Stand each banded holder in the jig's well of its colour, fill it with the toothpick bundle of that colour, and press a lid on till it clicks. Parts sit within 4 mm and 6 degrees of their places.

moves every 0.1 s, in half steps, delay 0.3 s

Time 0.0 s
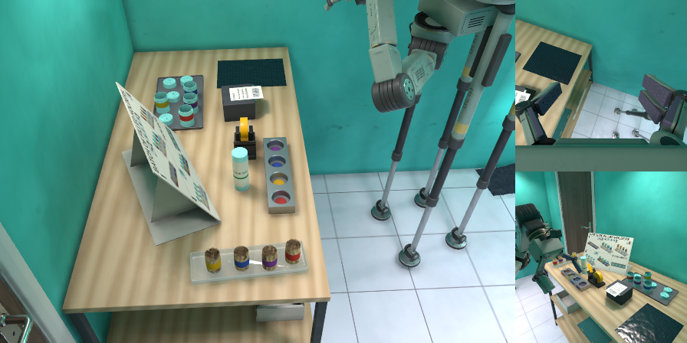C544 R574668622479573565593493537120e597682515

hold
B505501500
B516503500
B532506499
B547508499
B556510498
B559511498
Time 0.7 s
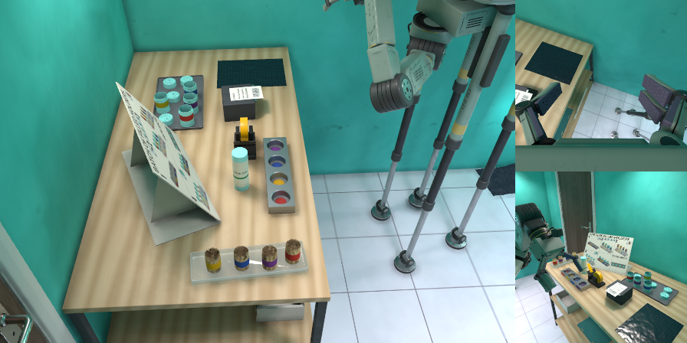C544 R573668621479573565593493537120e595682514

B555510498
B547509499
B534506499
B517503500
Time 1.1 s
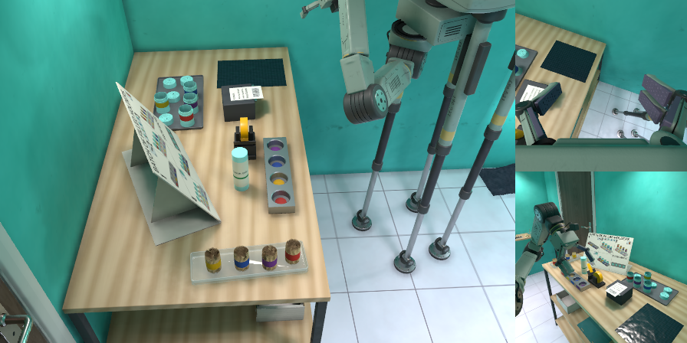C544 R552668609480573565593493537120e576682503

hold
hold
hold
hold
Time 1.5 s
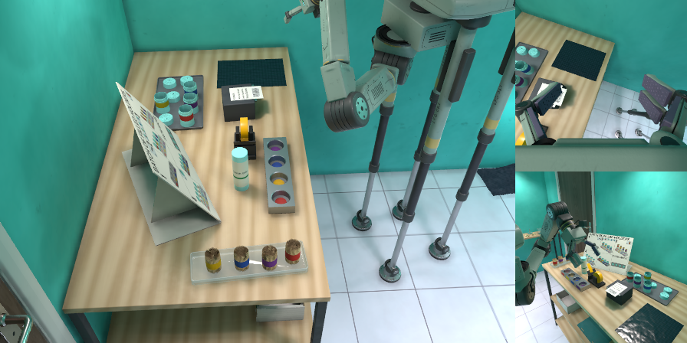C544 R541668602480573565593493536120e563683495

hold
hold
R487506497497498499460
R471512492497496499460
